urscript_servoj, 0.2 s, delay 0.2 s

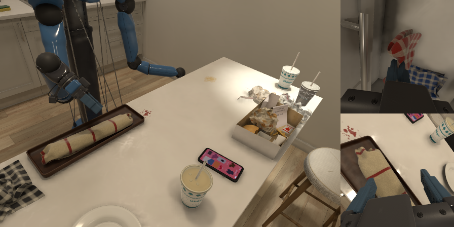R joints 26 27 122 40 -107 -69, 586 -314 1039, 70 34 -63, 71 -45 54, 94. L joints 41 2 87 13 -74 -133, 432 454 618, 34 0 -94, -94 0 -34, 4. Torso joints 568. Base. Camera 1194 -635 1560, -49 61 -63, 73 68 9
servoj([0.4597, 0.4696, 2.1377, 0.6965, -1.8732, -1.2101]) # right
rq_move(0) # right
servoj([0.7117, 0.0322, 1.5199, 0.2327, -1.2952, -2.3194]) # left
rq_move(244) # left
set_torso([0.568])
set_base([0.000, 0.000, 0.0000])

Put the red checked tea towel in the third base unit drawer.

servoj([0.7260, 0.0258, 1.4512, 0.2568, -1.2116, -2.3591]) # left
rq_move(252) # left
